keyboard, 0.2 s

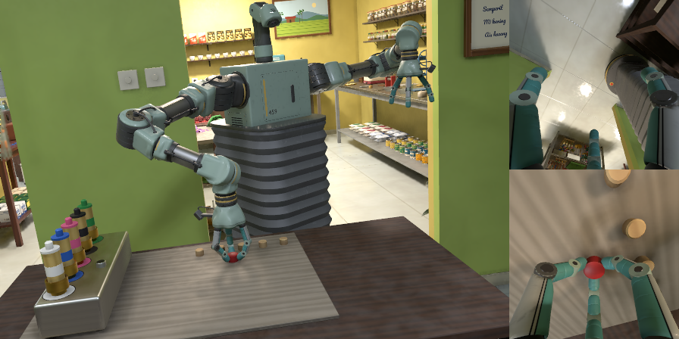R -113 534 1236, 0 100 0, 77 -1 64, 24, tips 0 -21 146, 18 10 146, -17 10 146. L 552 224 1769, 0 100 0, -38 0 -92, 142, tips 0 82 147, 71 -41 147, -71 -41 147. Base. Camera 561, -2 23 97, 100 10 0

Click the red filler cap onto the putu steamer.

R> a6 r19 s3 e4 x15
